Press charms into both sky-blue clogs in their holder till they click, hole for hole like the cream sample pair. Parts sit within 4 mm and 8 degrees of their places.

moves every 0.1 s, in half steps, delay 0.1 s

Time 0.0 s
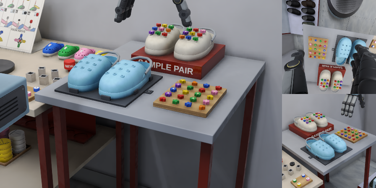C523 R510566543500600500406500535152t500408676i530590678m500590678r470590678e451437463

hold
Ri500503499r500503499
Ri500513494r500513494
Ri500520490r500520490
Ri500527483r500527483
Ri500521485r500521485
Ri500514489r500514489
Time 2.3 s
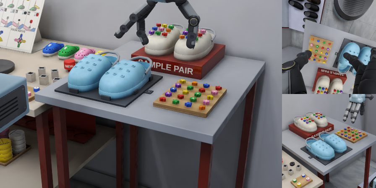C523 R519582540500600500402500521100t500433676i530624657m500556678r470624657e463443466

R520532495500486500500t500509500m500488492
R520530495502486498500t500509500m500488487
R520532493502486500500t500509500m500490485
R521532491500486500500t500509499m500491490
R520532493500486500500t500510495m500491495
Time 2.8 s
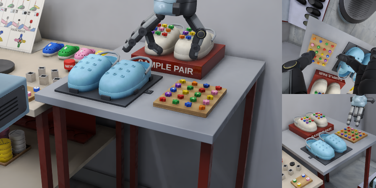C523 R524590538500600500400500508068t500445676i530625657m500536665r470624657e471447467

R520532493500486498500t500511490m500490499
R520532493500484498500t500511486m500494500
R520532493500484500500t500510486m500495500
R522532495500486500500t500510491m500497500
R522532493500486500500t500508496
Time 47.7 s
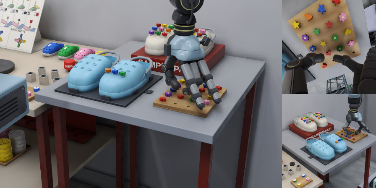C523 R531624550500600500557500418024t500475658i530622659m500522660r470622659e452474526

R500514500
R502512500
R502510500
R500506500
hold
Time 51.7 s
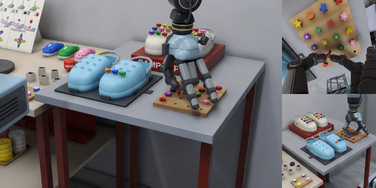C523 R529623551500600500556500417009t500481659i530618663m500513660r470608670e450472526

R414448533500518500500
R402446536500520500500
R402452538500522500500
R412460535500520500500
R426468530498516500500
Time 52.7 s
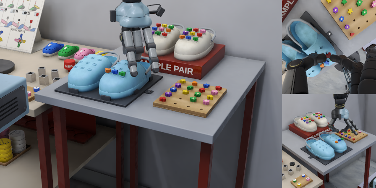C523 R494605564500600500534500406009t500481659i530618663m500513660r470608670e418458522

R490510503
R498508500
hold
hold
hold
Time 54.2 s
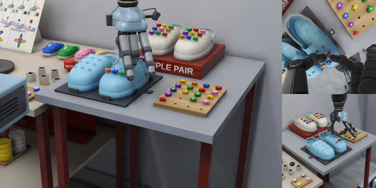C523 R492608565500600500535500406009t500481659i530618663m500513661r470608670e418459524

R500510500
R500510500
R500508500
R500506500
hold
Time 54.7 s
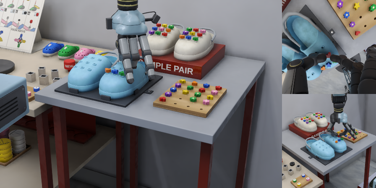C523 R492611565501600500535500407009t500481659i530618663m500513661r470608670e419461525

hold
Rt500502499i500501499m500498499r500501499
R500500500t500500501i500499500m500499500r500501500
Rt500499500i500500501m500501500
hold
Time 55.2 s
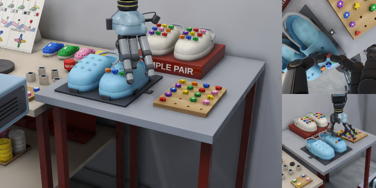C523 R492611565501600500535500406009t500481659i530617663m500513661r470606672e419461525

Rt500498500i500501500m500502500r500501500
R500498500t500498500i500501499m500503500r500501500
Rt500495500i500503497m500507500r500509494
R500496500t500494499i500504496m500508499
R500496500t500497499i500504497r500509493
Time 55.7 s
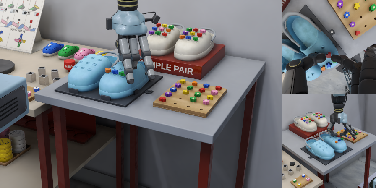C523 R492611565501600500535500406015t500478659i530616664m500517661r470610669e419461525

R500492498500498500500m500503500r500510492e492498500
R502490492498498498500i500505496
R505490486496500498500i500505496
R507494480492500498500i500505496r500502498
R509500477490500497500
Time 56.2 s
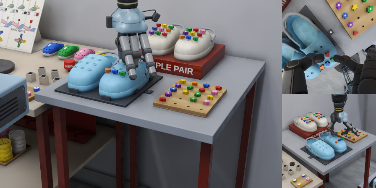C523 R492609564501600499536499407024t500475658i530621660m500522660r470623658e417460525

R507504480492500498500r500501499
R503508488
R500512494498500500500
R500516498
R500518500
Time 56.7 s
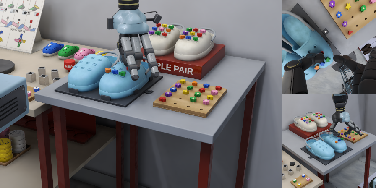C523 R493610560503600494536494407024t500475658i530624657m500522660r470624657e416462526

R500522500
R502524498
R502524496t500497504
Rt500496506
Rt500495507
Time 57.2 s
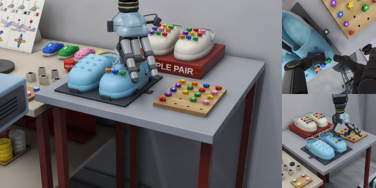C523 R493612560503600495536495407021t500478653i530625657m500522660r470625657e417462527

Rt500495508
Rt500494509
Rt500493510
R500510496t500492510
R500494496t500491510
R508482496t500491509
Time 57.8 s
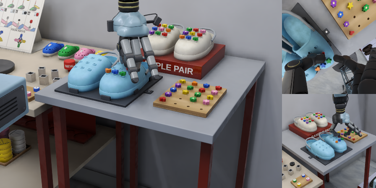C523 R493611560502600496536495407021t500478656i530625657m500522660r470625657e417462526

R520476495496498500500t500492507
R543486492500490500500t500495503
R569506486502482502500t500502496
R587526481504476502500t500505494
R591540479506474502500
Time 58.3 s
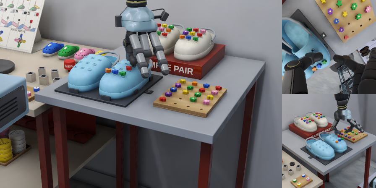C523 R501608558502600495542495409029t500470663i530625657m500522660r470625657e422461525

R579544481506476502500t500503497
R567542486506480502500
R549538491504484502500
R532534494504490500500
R518530495
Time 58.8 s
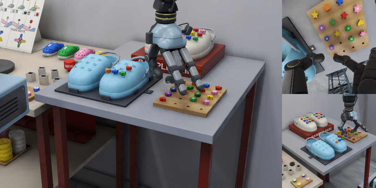C523 R520618555500600499559499419024t500475658i530625657m500522660r470625657e442468525

R510524499
R506516500
R502510500
R498506500
R498504500
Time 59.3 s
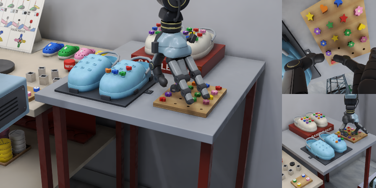C523 R523624554500600500560500420024t500475658i530625657m500522660r470625657e447471526

hold
hold
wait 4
R500504498
R500510498
R500516500
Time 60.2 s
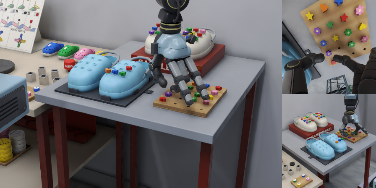C523 R522624554500600500560500420024t500475658i530625657m500522660r470625657e447471527

R502516500
R502512500
R500508500
R500504500
R500504500
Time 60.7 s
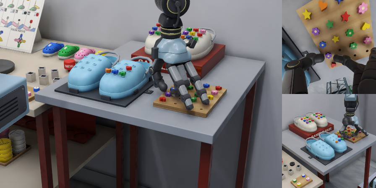C523 R522628554500600500560500420024t500475658i530625657m500522660r470625657e448473528

hold
hold
hold
Rt500501500m500498500
Rt500504500m500495500
Rm500495500
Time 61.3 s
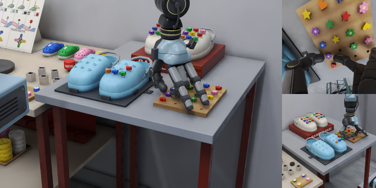C523 R523628554500600500560500420023t500475658i530625657m500522660r470625657e449473528

Rt500504500m500495500
Rt500504500m500495500
Rt500504500m500495500
Rt500499499m500499499
Rt500501498i500497502m500497498r500497502
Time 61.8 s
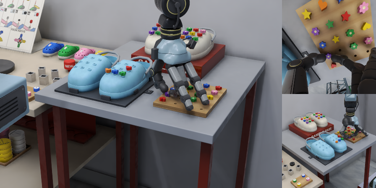C523 R523628554500600500560500420013t500480659i530625657m500516661r470625657e449473528

Ri500494505m500497497r500493506
Rt500502499i500493506m500496499r500493506
Ri500492506r500492506
Ri500492506r500492506
Ri500492506r500493505
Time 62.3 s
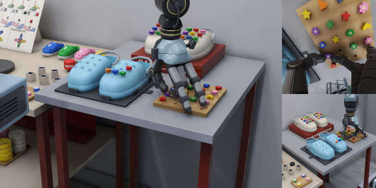C523 R523628554500600500560500420011t500480658i530616664m500514660r470615665e449473528

Ri500492505r500493505
Ri500503498r500503498
Ri500503498r500503498
Rt500503499
Ri500503498r500503498
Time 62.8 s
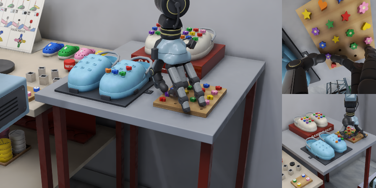C523 R523628554500600500560500420011t500480658i530614666m500514660r470614666e449473528

Rr500503498
Ri500503498r500503498
Ri500503497r500503498
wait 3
R500498500
R500494500
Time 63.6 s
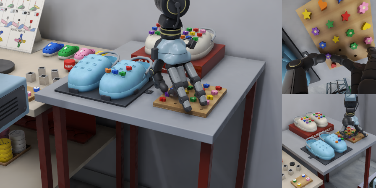C523 R523628554500600500560500420011t500480658i530618662m500514660r470618663e449473528

R500488500
R500480500
R498464500500498500500
R492450502
R475432509500492500500
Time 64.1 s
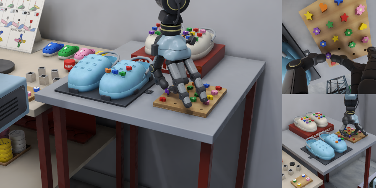C523 R522624554500600500560500420011t500480658i530618662m500514660r470618663e447471526

R453422519500482502500
R422422531498470500500
R395432542498464500500
R383450549498460500500
R385466545500462502500
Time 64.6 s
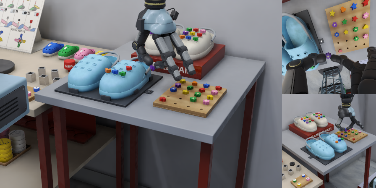C523 R508606560501600500574500432011t500480658i530618662m500514660r470618663e433458519

R401482540500468502500
R416492533500476502500
R434504526498482502500
R453512519500488502500
R471518510
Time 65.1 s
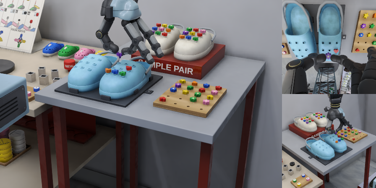C523 R484602569500600500588500453011t500480658i530618662m500514660r470618663e421452515

R486520505
R494516502500500500500
R500512502
hold
hold
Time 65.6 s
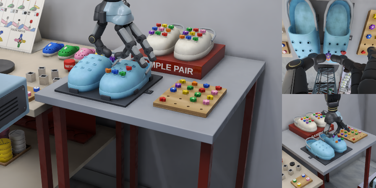C523 R480606571500600500590500456011t500480658i530618662m500514660r470618663e420454517

hold
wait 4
R500506498496500502500e495510514
R502510498494500504500
R502514500494500504500
R502514498496500502500
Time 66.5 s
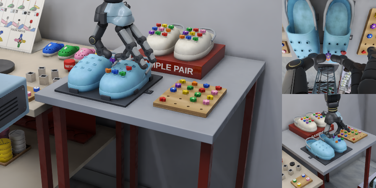C523 R480607571499600498590500456011t500480658i530618662m500514660r470618663e420455519

R500510498
R500510500
R500508500
R500510500
R498508500
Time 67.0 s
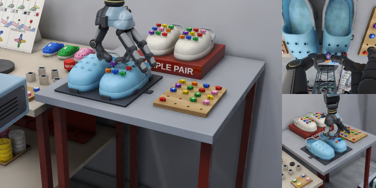C523 R481610570498600496590500456011t500480658i530618662m500514660r470618663e420457521

R498508500
hold
hold
hold
Rt500502499i500502498m500497499r500501499
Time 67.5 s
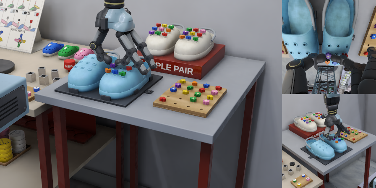C523 R480611570498600496590500456011t500480658i530618662m500514660r470618663e421458522

R500498500t500501500i500501499m500499500
Rt500499500i500500501m500501500r500501500
Ri500499501r500501499
Rt500498500m500502500
Rt500496500i500501499m500505500r500504497
R500498500t500495500i500502498m500507500r500505496
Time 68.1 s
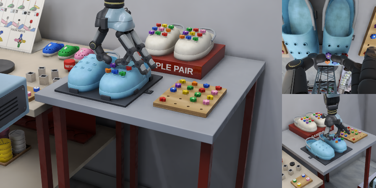C523 R480611570498600496590500456013t500479658i530616664m500515660r470617663e421458522

Rt500497500i500505496r500505496
R500494500r500503497
R500492500r500502498
R506490496500500498500i500505496r500502498
R512492493500500494500i500505496r500504496
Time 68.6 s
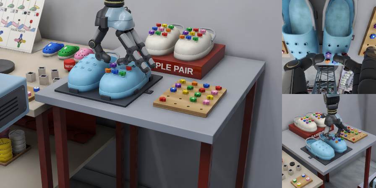C523 R480610570498600496590500456024t500475658i530617664m500522660r470621660e420457521

R519494489501500490500i500505496
R519498489501500488500i500505495
R515502491r500505496
R510508495500500494500
R506512496r500503497
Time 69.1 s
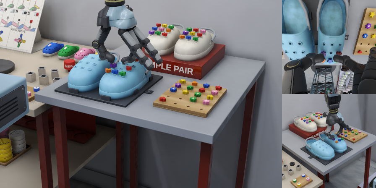C523 R484609568505600497590494456024t500475658i530623658m500522660r470622659e418456520

R502516498
R500518500
R502522500
R500524500
R500524500
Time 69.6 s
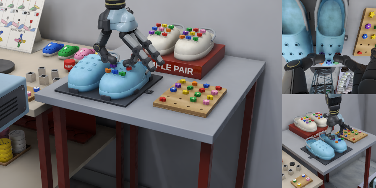C523 R485611568506600497589494456021t500478654i530625656m500522660r470625656e419457521

Rt500496505
Rt500495506
Rt500494507
Rt500493508
Rm500501502
R498512500t500492509
R498494500t500491509m500501502
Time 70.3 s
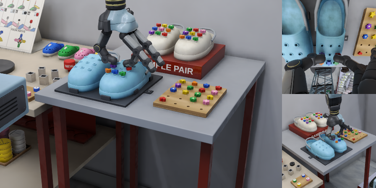C523 R485611568506600498589494456021t500478655i530625656m500522659r470625656e419457521

R504478500t500490509m500501502
R510468503m500499500
R532468508500492500500t500497501m500499499
R563476516500484502500t500504496
R593494524500474502500t500505495
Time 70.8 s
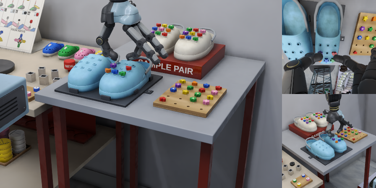C523 R489605569506600498591494459029t500470663i530625656m500523661r470625656e419456519

R613512529502466504500
R618526531502458506500
R622532529502456506500t500502499
R613536529502460504500t500501499
R599538526502466502500
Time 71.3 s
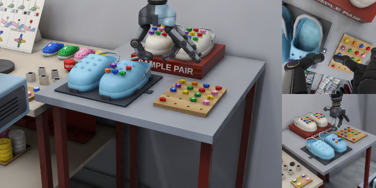C523 R517610576502600499599498490024t500475659i530625656m500522660r470625656e441465523

R581538521502472502500
R563540516502480502500
R545538513502488500500
R528536508502494500500
R516530505
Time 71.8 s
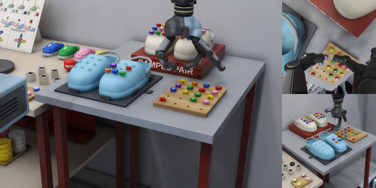C523 R534619581500600499600500509024t500475658i530625656m500522660r470625656e459479527

R508522500
R502516500
R500512500
R500508500
hold
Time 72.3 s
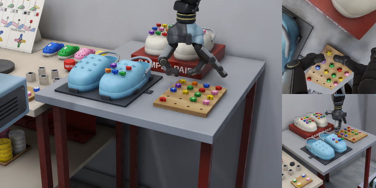C523 R536624581500600500600500509024t500475658i530625656m500522660r470625656e462483528

hold
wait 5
R500504500
R500510500
R500516498
R500516498
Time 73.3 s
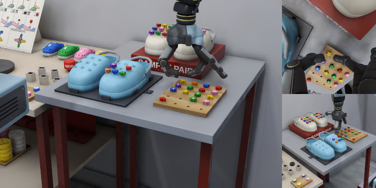C523 R536625581500600500600500509024t500475658i530625656m500522660r470625656e462483529

R500512500
R500510500
R500506500
hold
R500500500
